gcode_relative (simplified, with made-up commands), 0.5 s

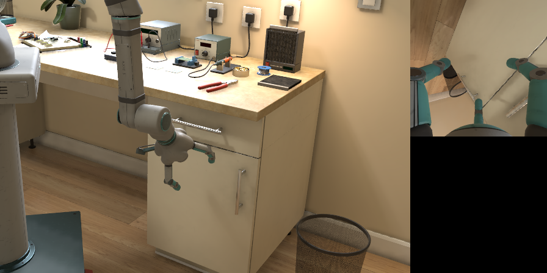R 590 16 560, 47 48 -74, 52 53 67, 139, tips 0 -80 179, 69 40 179, -68 40 179. Camera 233 -1440 1267, 25 89 -37, 97 -25 5

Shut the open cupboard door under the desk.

M2
